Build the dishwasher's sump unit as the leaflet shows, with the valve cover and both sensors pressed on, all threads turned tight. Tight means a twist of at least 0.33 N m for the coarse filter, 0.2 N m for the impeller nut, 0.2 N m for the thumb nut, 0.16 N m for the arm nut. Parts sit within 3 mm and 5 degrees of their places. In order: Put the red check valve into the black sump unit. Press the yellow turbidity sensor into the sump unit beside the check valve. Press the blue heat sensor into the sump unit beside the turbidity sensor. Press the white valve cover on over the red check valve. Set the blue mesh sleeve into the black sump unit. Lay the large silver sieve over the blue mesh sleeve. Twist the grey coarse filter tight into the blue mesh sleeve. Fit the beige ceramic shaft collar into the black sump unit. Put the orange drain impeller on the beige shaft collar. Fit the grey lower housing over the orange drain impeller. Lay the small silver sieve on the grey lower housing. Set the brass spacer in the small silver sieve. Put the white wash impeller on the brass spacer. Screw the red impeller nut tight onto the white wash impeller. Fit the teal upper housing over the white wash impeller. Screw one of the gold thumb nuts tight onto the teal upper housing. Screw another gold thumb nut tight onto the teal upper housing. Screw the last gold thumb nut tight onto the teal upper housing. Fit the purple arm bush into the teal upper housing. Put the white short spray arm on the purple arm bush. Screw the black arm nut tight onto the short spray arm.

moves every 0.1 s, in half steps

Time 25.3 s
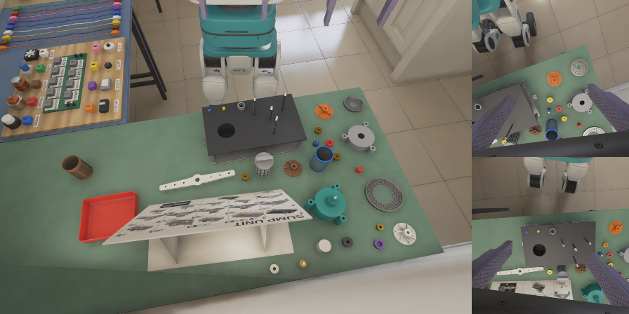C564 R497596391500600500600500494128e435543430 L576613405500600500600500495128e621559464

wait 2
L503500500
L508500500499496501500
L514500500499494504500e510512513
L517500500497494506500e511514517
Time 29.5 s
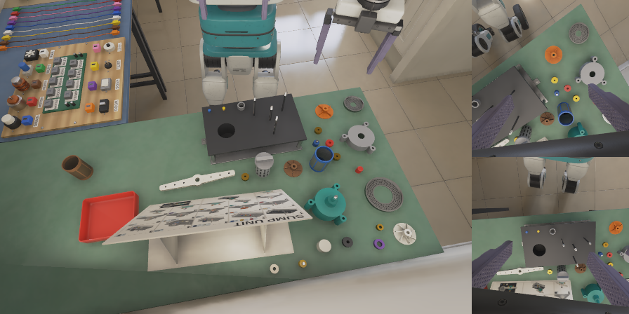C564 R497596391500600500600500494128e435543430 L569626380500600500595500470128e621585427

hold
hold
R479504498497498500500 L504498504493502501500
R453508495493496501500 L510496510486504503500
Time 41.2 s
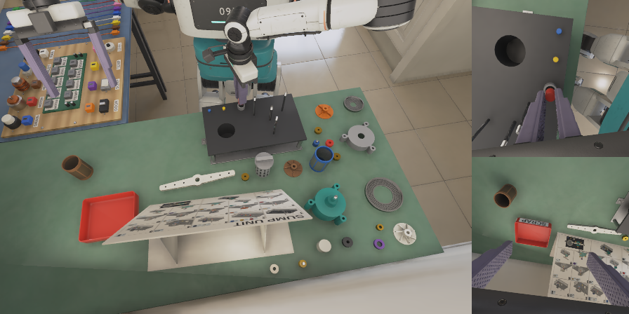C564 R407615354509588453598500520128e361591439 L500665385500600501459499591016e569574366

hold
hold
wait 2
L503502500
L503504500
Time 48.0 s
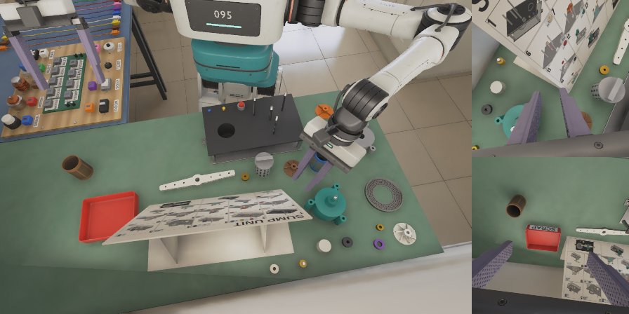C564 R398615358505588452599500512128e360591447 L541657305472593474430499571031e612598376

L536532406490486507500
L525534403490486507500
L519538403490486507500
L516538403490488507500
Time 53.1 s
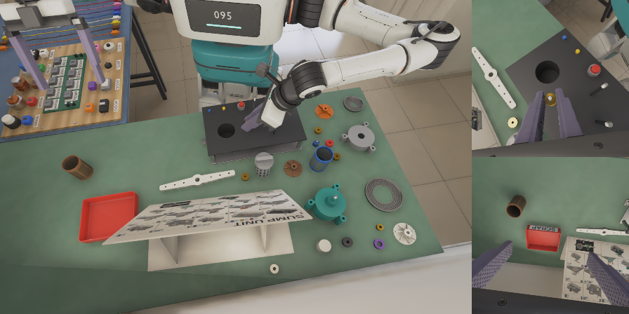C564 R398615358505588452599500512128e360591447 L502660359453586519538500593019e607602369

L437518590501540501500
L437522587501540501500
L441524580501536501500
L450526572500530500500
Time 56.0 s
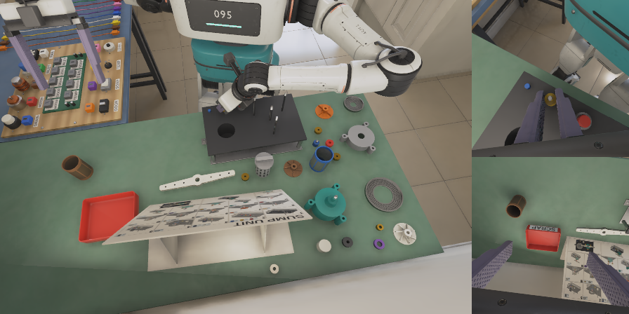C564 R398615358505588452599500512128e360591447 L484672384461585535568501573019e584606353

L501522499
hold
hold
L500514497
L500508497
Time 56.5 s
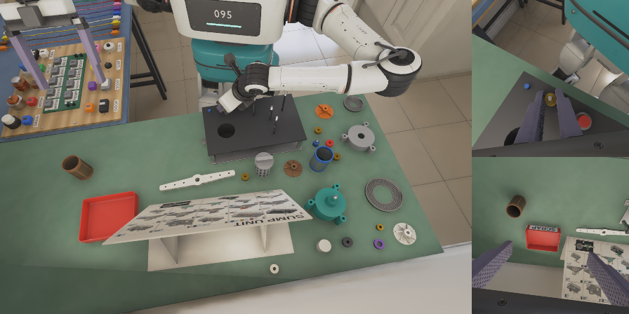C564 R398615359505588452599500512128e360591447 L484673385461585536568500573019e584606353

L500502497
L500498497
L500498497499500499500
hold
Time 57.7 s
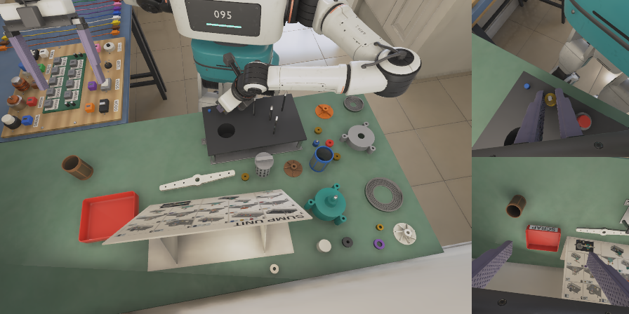C564 R398615358505588452599500512128e360591447 L484673385462586535568500573019e584606353

hold
hold
hold
L500476500
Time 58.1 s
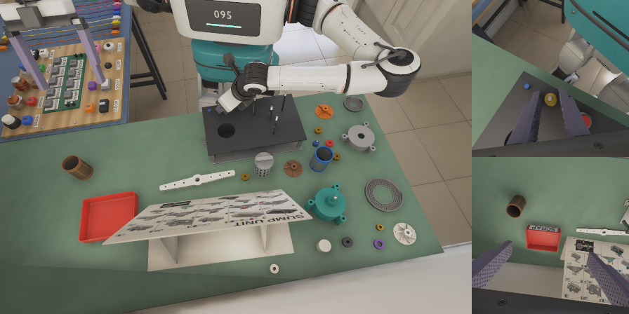C564 R398615358505588452599500512128e360591447 L484672385462586536568500573030e584606353

L501450499
L500426497
L500412500
L500402500
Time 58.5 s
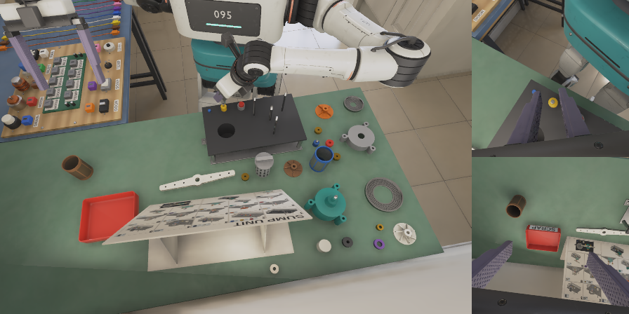C564 R398615358505588452599500512128e360591447 L484655384462586535568500573030e585599354

L504398499499498499500e501448513
L524406490496486496500e524444527
L547422482494474491503
L574460472493462487500
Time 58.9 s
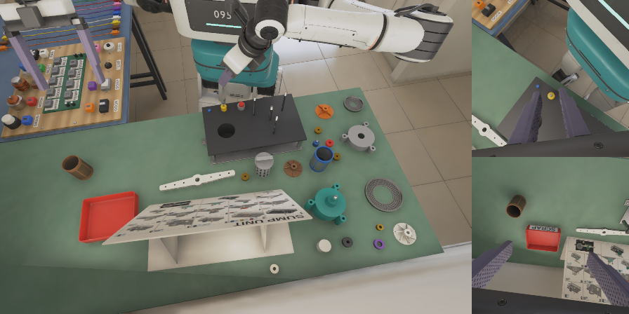C564 R398615358505588452599500512128e360591447 L492636381462589526557500582030e590588360

L589498465492454486500
L598520463492450483500
L598528463494448480503e572510561
L599532464496448479500e562514560
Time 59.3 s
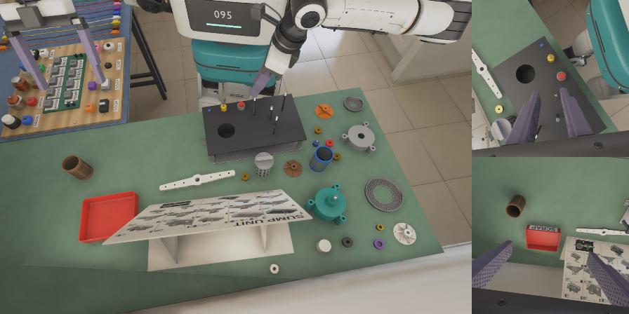C564 R398615358506588452599500512128e360591447 L513640373467594508522500598034e607589373

L601534463496448479500e555524556
L602534464499448479500e548530551
L602532467502450479500e539528548
L602532467502450479500
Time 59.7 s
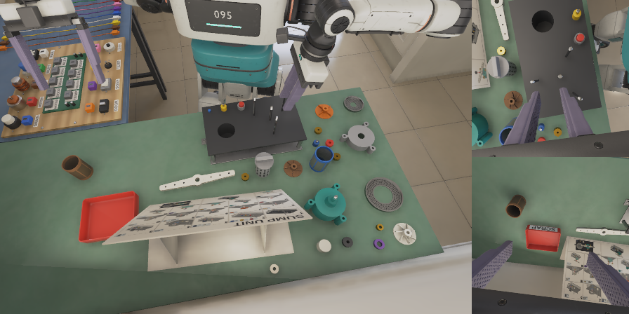C564 R398615358505588452599500512128e360591447 L535647366480598497483500599034e619596386

L602532467504448479503
L602538470506450480500
L598544471507452482504
L584560477507458484500
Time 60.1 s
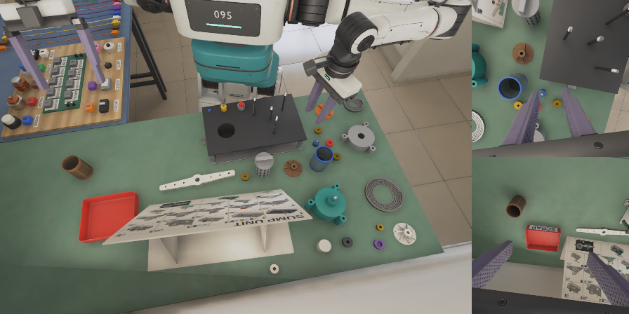C564 R398615358505588452599500512128e360591447 L556656359494600497448499585038e625604395

L565578481506466486500
L543586486504478490500
L523584492503490494500
L510568499
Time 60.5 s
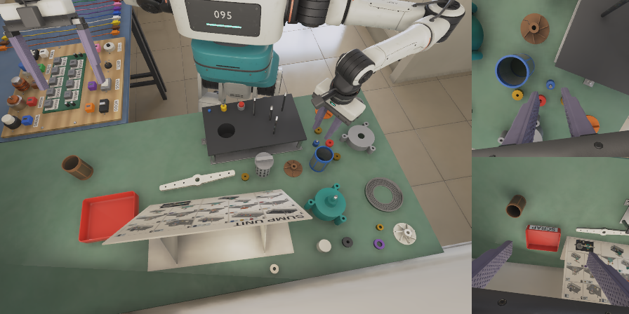C564 R398615358505588452599500512128e360591447 L565674357500600501437500577038e626609399

L503548500
L500524500
hold
hold
hold
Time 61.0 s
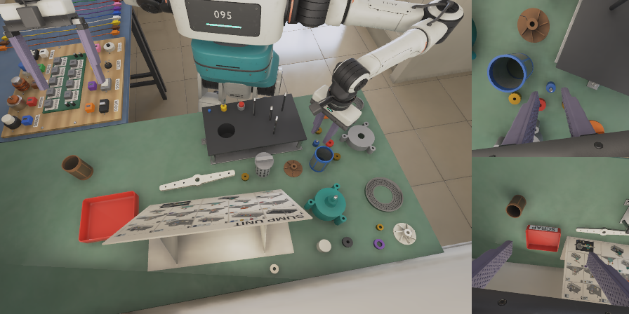C564 R398615358505588452599500512128e360591447 L565679357500600500437500578038e627610399

L497518500
L497536500
L499546501
L500548500
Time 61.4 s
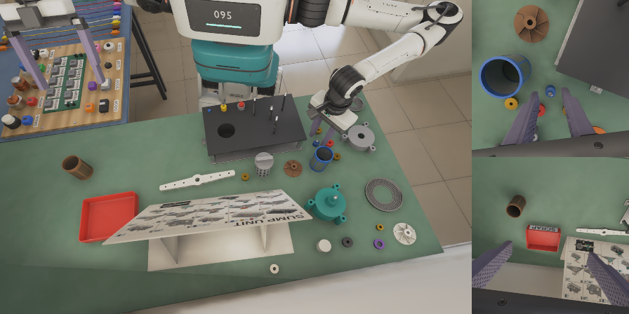C564 R398615358505588452599500512128e360591447 L564685357501600500437500578038e626611398

L500544500
L500534500
L500518500
hold
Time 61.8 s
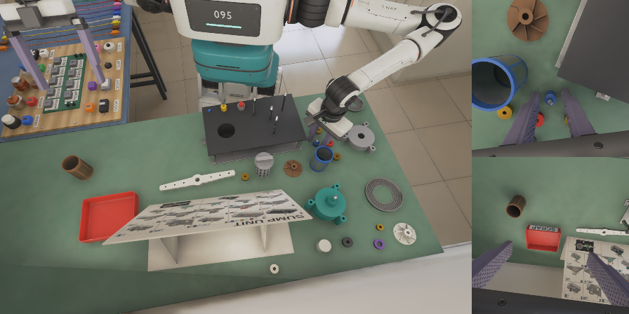C564 R398615358505588452599500512128e360591447 L564693357500600500437500578038e626612397

hold
L500500500500498500462
hold
hold
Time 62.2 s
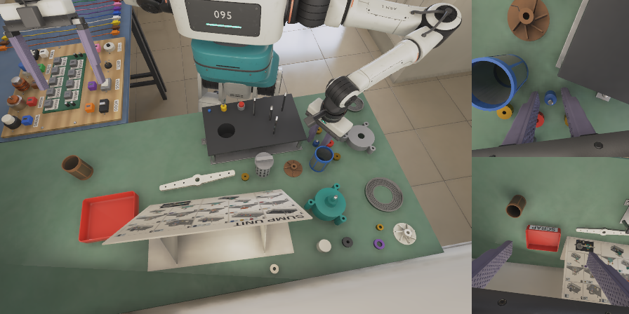C564 R398615358505588452599500512128e360591447 L564693357500600500436500577038e626612398

hold
hold
hold
hold
hold
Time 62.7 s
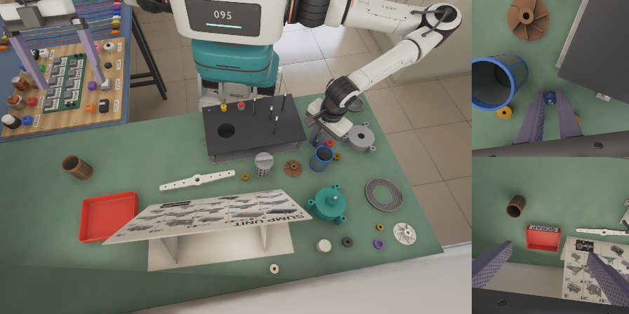C564 R398615358505588452599500512128e360591447 L564693357500600500436500577019e626612398

L500478500
L500452500
L500428500
L500412500
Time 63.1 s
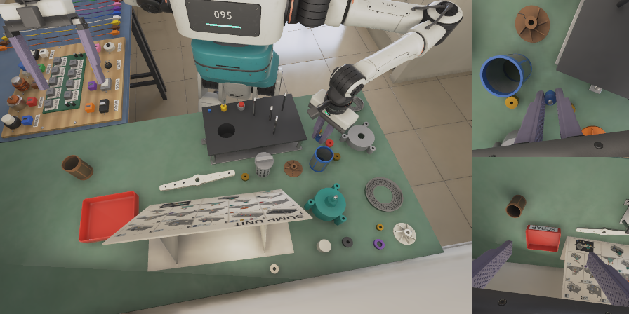C564 R398615358505588452599500512128e360591447 L564681357500600499436501577019e627611399

L500402500
L499396501e496478493
L499394501e493472487
L496396501e492466483
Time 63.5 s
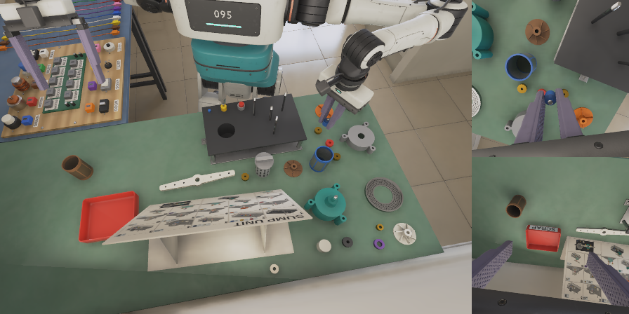C564 R398615358505588452599500511128e360591447 L564658357500600499436501577019e626607398

L482402504e485460470
L462410510e476454456
L433436518e466446446
L411466523
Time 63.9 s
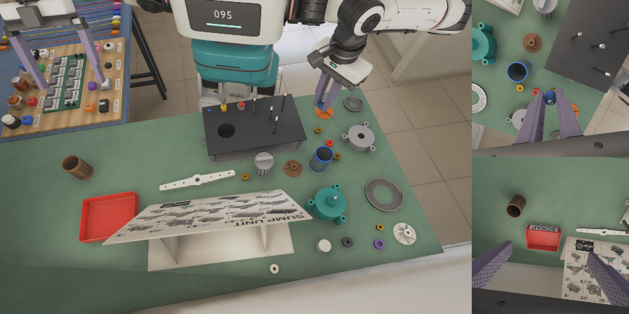C564 R398615358505588452599500511128e360591447 L553642360501600500436501577019e621597390

L401488525
L398504525
L398510527
L397512526e423450444
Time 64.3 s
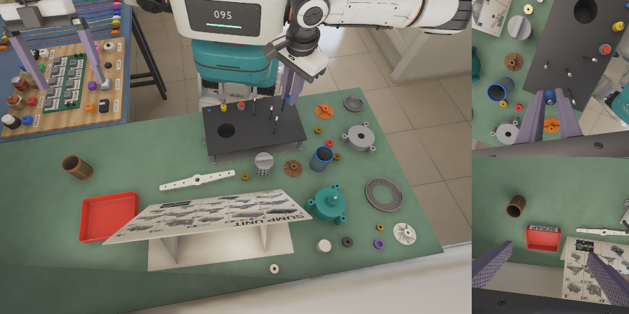C564 R398615358505588452599500511128e360591447 L532642366502600500436501577019e607585375

L397510526
L397510526
L395510527
L394510526
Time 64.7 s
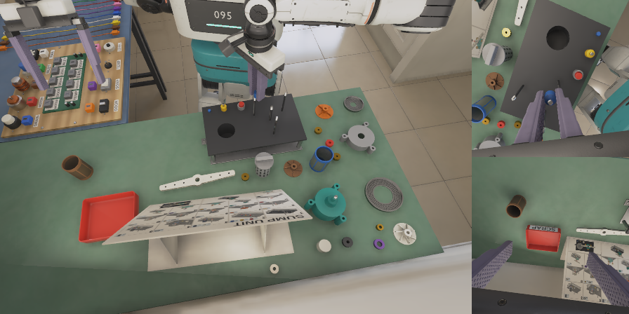C564 R398615358505588452599500511128e360591447 L509644372502600500436501577019e586575364

L395510525e394470472
L395512525e393474482
L397516526
L398524525
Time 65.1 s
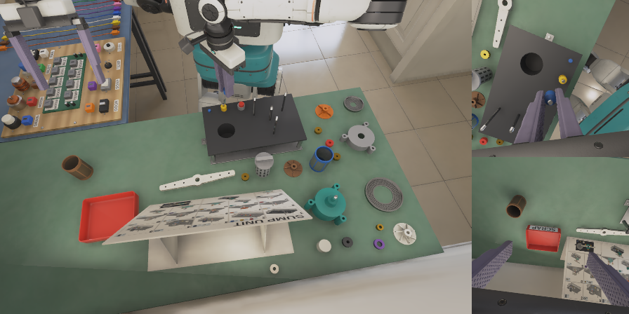C564 R398615358505588452599500511128e360591447 L487647378502600500436501577019e561570360

L409544522
L426564516
L450578510
L475582503
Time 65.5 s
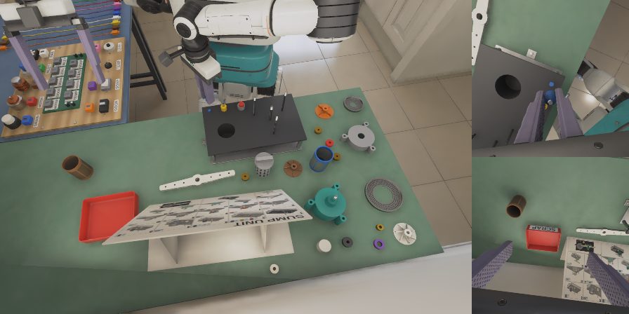C564 R398615358505588452599500511128e360591447 L474661382502600500436501577019e542574358

L492570500
L497548500
L500524500
L500508500
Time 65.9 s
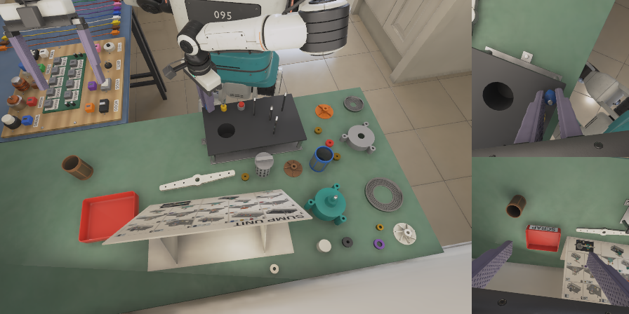C564 R398615358505588452599500512128e360591447 L473670382500600500436500577019e539578356

hold
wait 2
L500502497
L500506497
L501510499
